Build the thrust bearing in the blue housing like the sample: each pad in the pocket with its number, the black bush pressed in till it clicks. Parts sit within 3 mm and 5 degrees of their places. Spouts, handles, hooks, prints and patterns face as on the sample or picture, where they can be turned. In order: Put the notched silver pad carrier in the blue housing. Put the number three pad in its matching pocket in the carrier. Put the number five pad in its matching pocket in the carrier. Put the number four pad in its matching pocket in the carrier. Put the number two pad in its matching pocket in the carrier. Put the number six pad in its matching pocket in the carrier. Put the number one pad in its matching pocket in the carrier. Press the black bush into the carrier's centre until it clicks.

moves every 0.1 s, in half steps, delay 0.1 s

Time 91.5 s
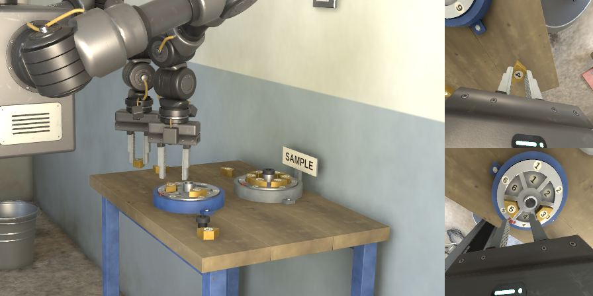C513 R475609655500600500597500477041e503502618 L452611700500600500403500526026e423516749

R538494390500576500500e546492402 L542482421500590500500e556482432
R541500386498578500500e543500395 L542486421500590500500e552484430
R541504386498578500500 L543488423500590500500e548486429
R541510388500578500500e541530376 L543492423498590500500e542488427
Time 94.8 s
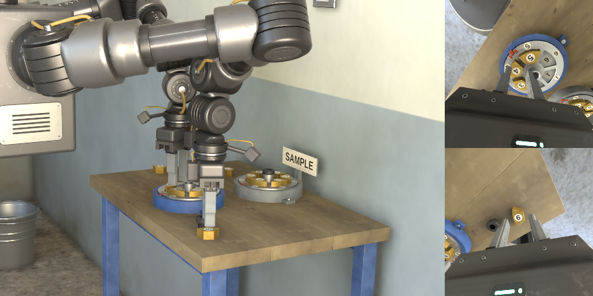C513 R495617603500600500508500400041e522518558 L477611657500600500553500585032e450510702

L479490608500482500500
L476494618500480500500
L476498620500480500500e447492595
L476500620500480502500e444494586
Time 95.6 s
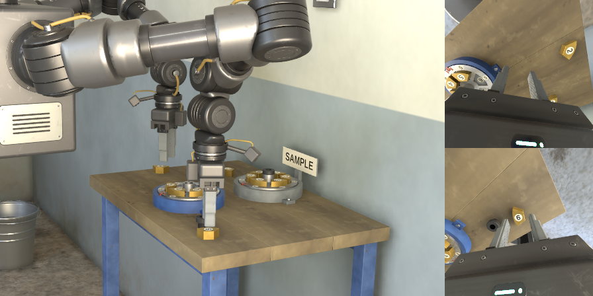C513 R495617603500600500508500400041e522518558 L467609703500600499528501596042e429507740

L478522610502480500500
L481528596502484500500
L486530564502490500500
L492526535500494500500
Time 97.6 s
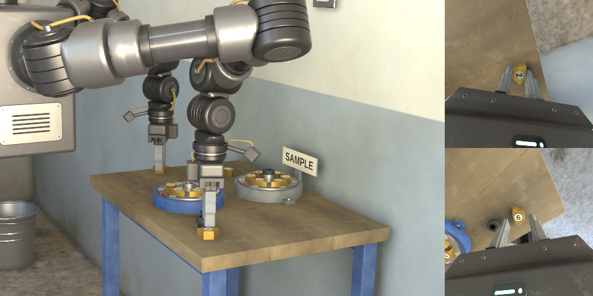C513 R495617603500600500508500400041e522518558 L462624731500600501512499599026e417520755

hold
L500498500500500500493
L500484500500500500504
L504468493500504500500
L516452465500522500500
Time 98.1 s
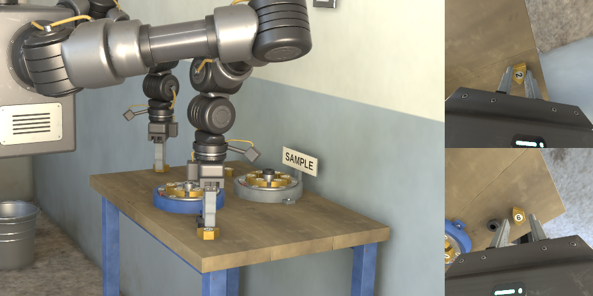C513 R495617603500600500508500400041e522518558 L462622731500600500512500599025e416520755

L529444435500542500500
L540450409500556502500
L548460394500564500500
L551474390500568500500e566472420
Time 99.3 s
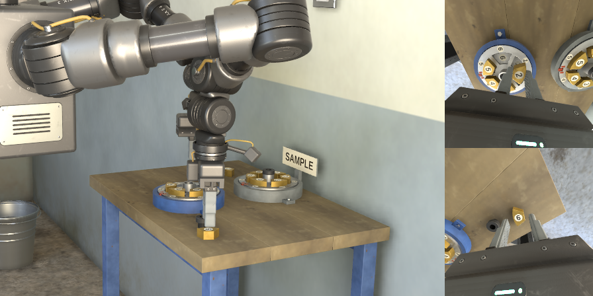C513 R495618603500600500508500400041e522518558 L490609669500600500599500511026e448508707

L516522465500524498500
L507514487e508520490
Le503512503
hold
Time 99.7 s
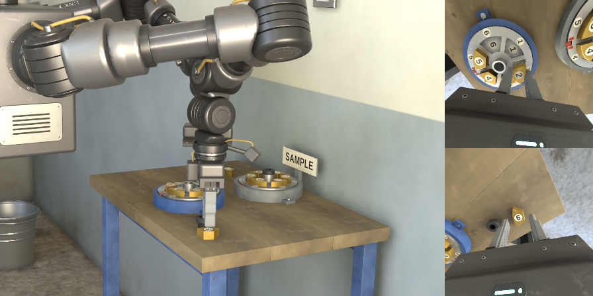C513 R495617603500600500508500400041e522518558 L493612662500600500600500495026e452511697

hold
R498508500 L498508500
R498518500 L500516502
R500522502 L500518502
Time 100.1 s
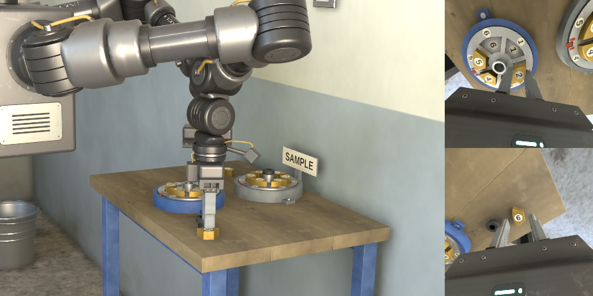C513 R495619603500600500508500400041e522518559 L493614662500600500600500496026e452512697

R500520502 L500514502e503518505
R500516500 L500512500e502520509
R500512500 L500508500e503520507
R500508500 L500504500
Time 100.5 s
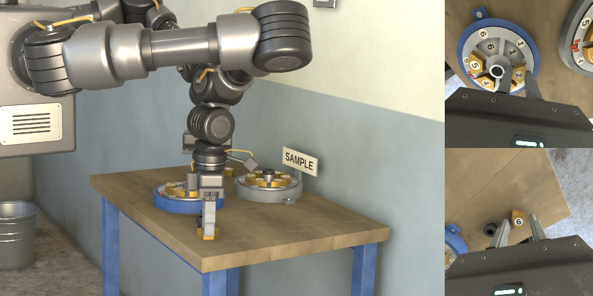C513 R495623603500600500508500400041e522522559 L493617663500600500600500496026e453516698

R500504500500500500479 L498502500500500500510
L498500500500500500506
R498500500
hold
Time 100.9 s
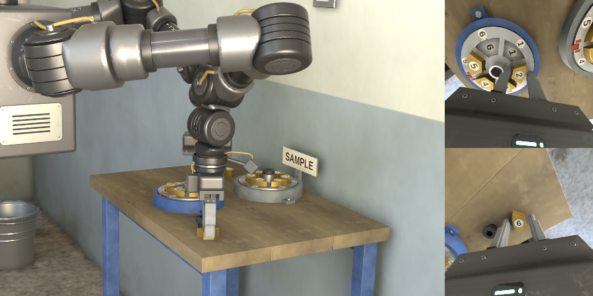C513 R495624603500600500508500400032e522523559 L493617663500600500600500496035e453518699

hold
L500500500
R500498500500500500493 L500498500
R500486502500500500504 L500484500
R498470508 L500470502
R491450531500496500500 L502468511500498500500
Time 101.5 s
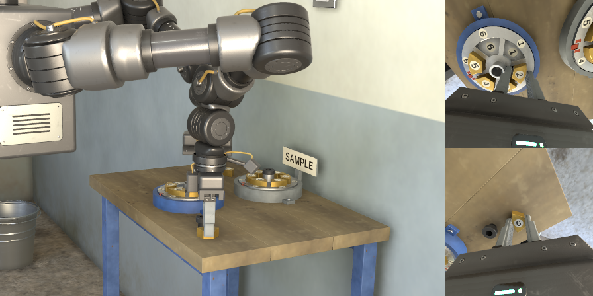C513 R495623603500600500508500400025e522522559 L493616662500600500600500496032e453517699

R485438560500490500500 L503474525500492500510
R479442588500484500500e489444588 L512482558500482500500
R475456605500482500500e485454605 L518488588498472500500
R473468615500482500500e479468614 L523494609498466500500
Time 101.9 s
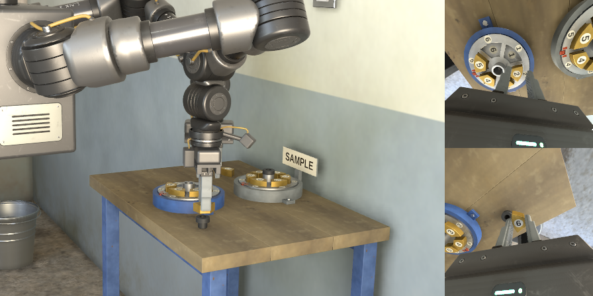C513 R492612614500600500514500401025e521512570 L494610668500600501600500502035e451513703

R472478617500482500500e476480611 L525498620500462500500
R472486617502480500500e471490606 L525502622500460500500
R471490614502480500500e465496603 L525504622500460500500
R471498614500480500500e461502602 L525508622500460500500
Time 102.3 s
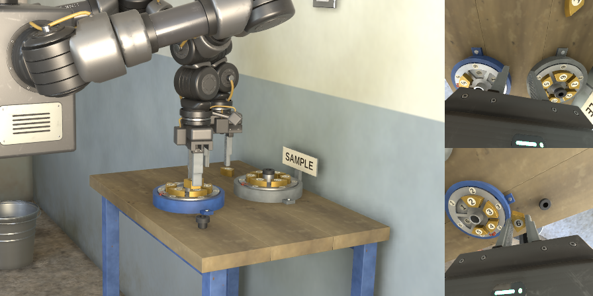C513 R486606639500600500528500404025e516507595 L500610693500600500596500529042e447515715

R473504615500482500500e458510599 L525512620502462500500
R474514609502482500500e456516591 L524518616502464500500
R478522593502484500500 L521524601500468500500
R487526561502490498500 L516526569500476498500
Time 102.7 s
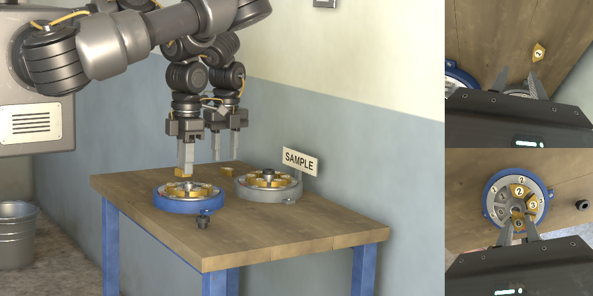C513 R480607663500600499541499409025e506509616 L505613719500600500584501555042e446521720

R493524531502494498500 L510524537502486498500e508542493
R498516510 L504514511
L502504500
hold
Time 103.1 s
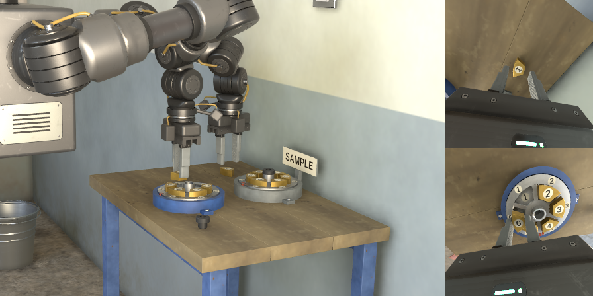C513 R478612672500600500546500411025e502513624 L507617729500600500576500565042e447529720

hold
R500508500 L500508500
R500516498 L500518498
R500518498 L500522498
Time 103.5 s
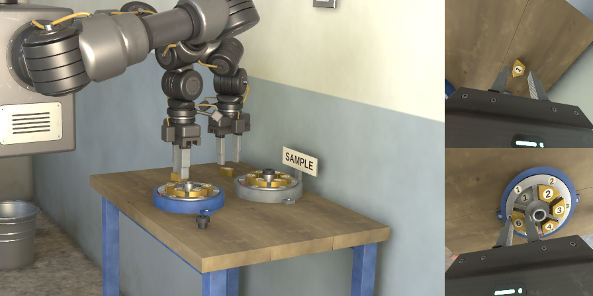C513 R478613672500600500546500411025e502514624 L507618729500600500576500565042e447529719

R500516498 L500522500
R500512500 L498518500
R500508500500502500500 L498512500
L500506500
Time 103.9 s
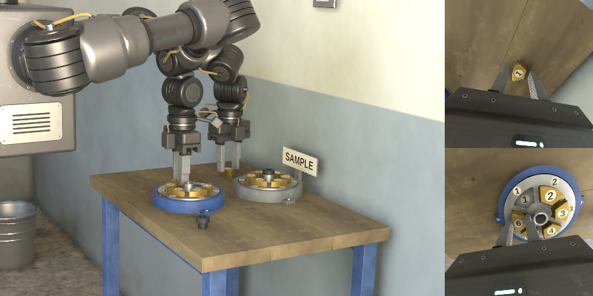C513 R478617672500600500546500411025e503517625 L507622729500600500576500564042e448533719

R500502500500500500510 L500504500500500500479
R500502500500500500506
hold
hold
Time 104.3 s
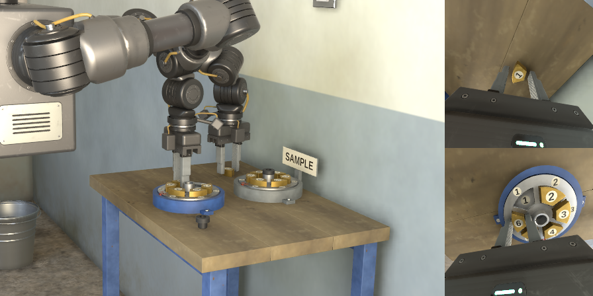C513 R478617672500600500546500411035e503517625 L507624729500600500576500564038e448533719

hold
hold
R498496500 L500498500500500500493
R498484500 L498484498500496500504
R500470498 L497466493500488500500
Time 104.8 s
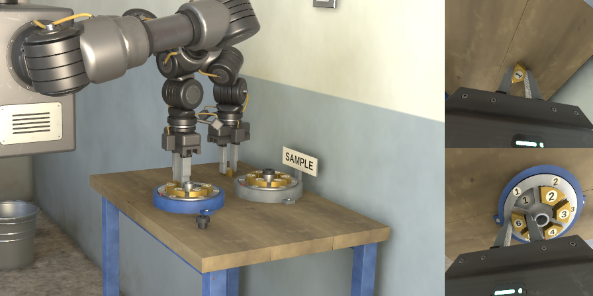C513 R478617672500600500546500411031e503517625 L507624729500600500576500565025e448533719

R503464486 L493454478500462500500
R506466471500500500515 L486454460500434500500
R515476440 L484462450500418502500
R524484409 L483470447500412502500e491478512
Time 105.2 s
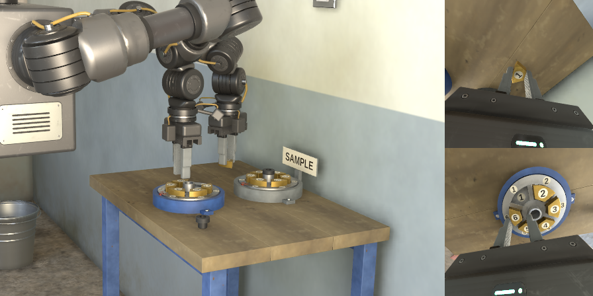C513 R479611669500600500546500411031e504512621 L506616724500600500556500583025e446528722

R529492388e544482409 L483478447500410500500e490474508
R530498380e542486401 L483480447500408500500e492474507
R528504379 L483484447500408500500e496476501
R528510381498498500500 L481488447500408500500e499478496
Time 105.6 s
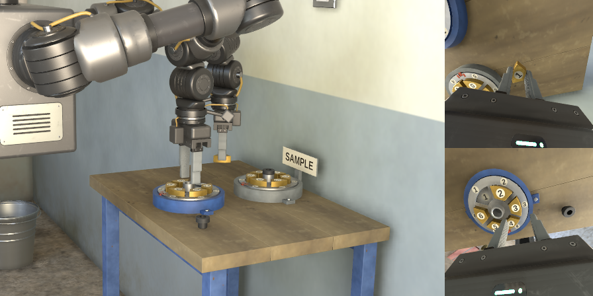C513 R485609647500600501546501411046e513509602 L502610713500600500494500600025e444523724

R529518388 L483490447500408500500e499484496
R526528399 L483492447498406500500e502486492
R517530432 L483494447498406500500e502484490
R508526465 L480494449500408502500e505490487
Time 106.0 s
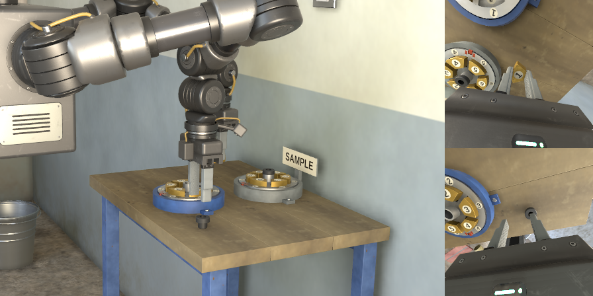C513 R491613623500600500546500411046e520511581 L498608702500600500432500574025e444519723

R503516488 L480496449500408502500e505490485
R500506498 L482498449500408500500e508496483
L482498449500408500500e508498483
L481500447500408500500e509496479
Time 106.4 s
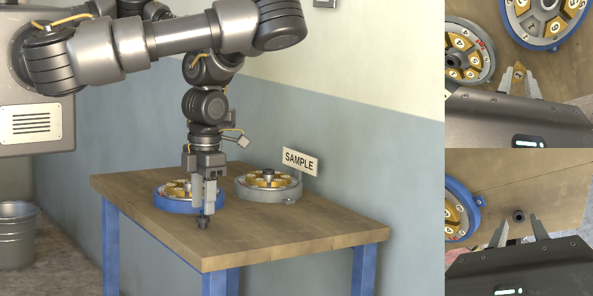C513 R492616619500600500546500411046e521515577 L495608691500600500401500515025e445517720

L483502447500408500500e509496479
L483504447500408500500e509496477
L484510451498412500500e511506478
L484514453498420500500e510516484
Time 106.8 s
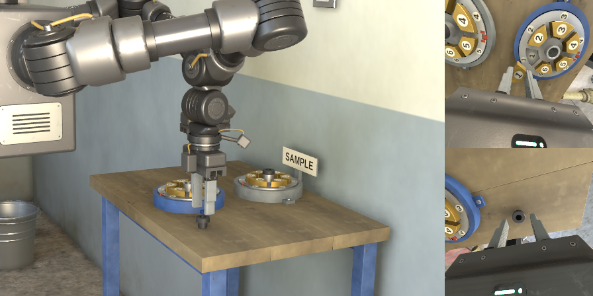C513 R492616619500600500546500411046e521515577 L491608679500600500413500450025e447517716

L487516466500440500500
L492518480500462500500
L496512489500482500500
L498504498500494500500
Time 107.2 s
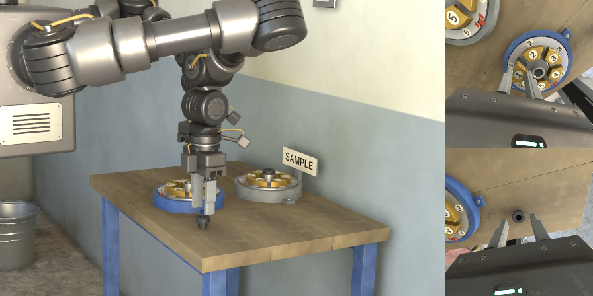C513 R492616619500600500546500411046e521515577 L489612672500600500444500417025e449521713

hold
hold
R498508500 L500508500
R498516500500500502500 L500516500
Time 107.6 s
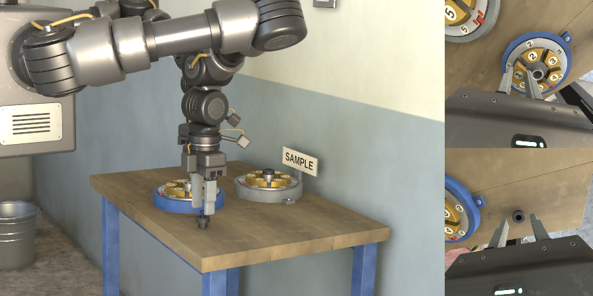C513 R492616619500600500546500411046e521515577 L488612672500600500446500416025e449521713

R500520500 L500518500
R500518500 L502516500
R500514500 L500512500
R500510500 L500506500
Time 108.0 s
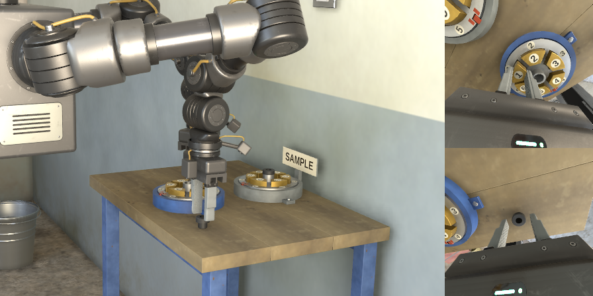C513 R492620619499600500546500411046e522518577 L489616672500600500446500416025e450524712

R500506500 L500504500
R500504500500500500477 L500504500500500500510
L500502500500500500506
hold
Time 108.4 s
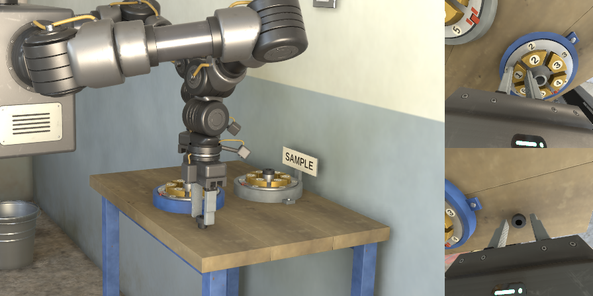C513 R492622619499600500546500411046e522520577 L489617672500600500446500416025e450525712

hold
hold
hold
R498498500500500498494 L498496500
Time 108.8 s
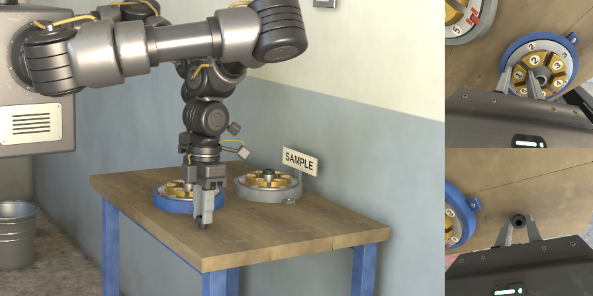C513 R492622619499600500546500411029e522520577 L489618672500600500446500416031e450525712

R498486502 L498482500
R499468506500500500500 L497462503
R494446525 L489432514e483432513
R489434551 L475410529500500500540e469412528
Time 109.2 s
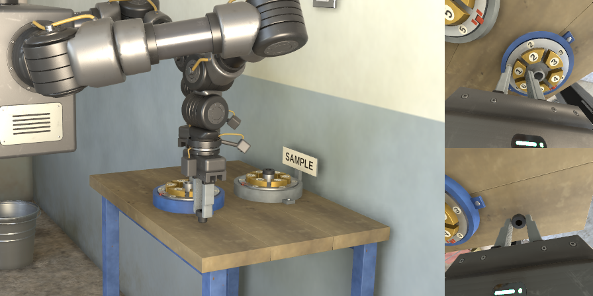C513 R492617620500600500546500411028e521517578 L488612672500600500446500416031e449523713

R482438582 L455412556500500500540e452420559
R477452604 L437430581500500502540e439438583
R477468616 L426454596500500502540e428442587
R479482616 L421472598500500502540e422456587
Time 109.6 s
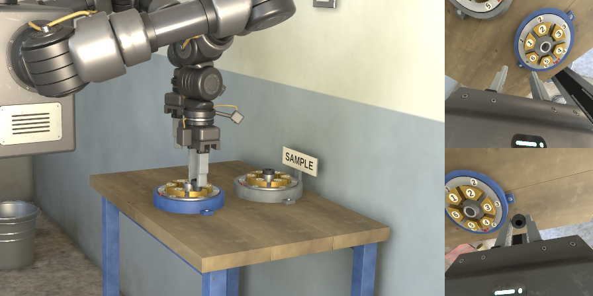C513 R488606638500600499546500411028e517507590 L478595685500600500446500416054e440506724

R479494608 L422486596500500500540e420476587
R479504596 L428500587500500500535e425494580
R487514569 L448514562e449506554
R493518540 L472520537
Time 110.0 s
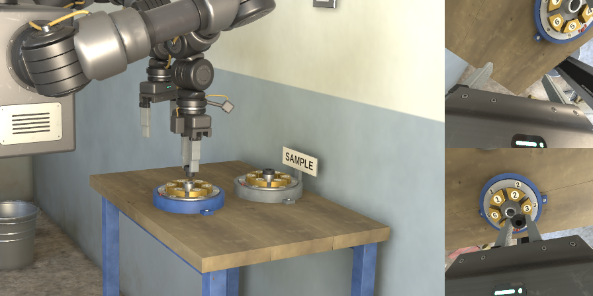C513 R483605660500600499546499411028e509506610 L462593704501600500446500416110e423500742

R499514512 L489514514
R502506500
hold
hold
